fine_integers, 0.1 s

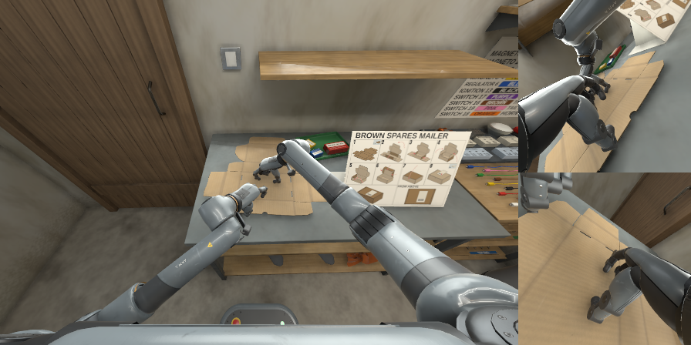R 640 -35 808, 0 2 -100, 27 96 2, 37, tips 24 10 112, 27 82 114, 6 44 75, -13 40 67. L 481 13 861, 26 -18 -95, -79 52 -31, 34, tips 17 -12 112, 27 -80 113, 6 -44 75, -13 -40 67. Base. Head 0 48. Camera 129 0 1422, 67 0 -74, 0 -100 0
64003,-3543,80826,4209,31131,317,3652,2382,996,11218,2705,8190,11418,560,4405,7492,-1309,4007,6684,48145,1270,86093,-14076,26119,-4218,3394,1702,-1178,11156,2696,-8045,11271,560,-4401,7489,-1309,-4013,6681,0,0,0,14,8368

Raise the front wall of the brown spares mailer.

63932,-5125,81809,3926,31094,469,3776,2182,996,11318,2694,8320,11459,560,4402,7426,-1308,4004,6616,47694,3213,83656,-14246,26418,-3596,3373,1646,-1160,11098,2697,-8079,11240,560,-4397,7423,-1310,-4016,6746,4,0,9,12,8367
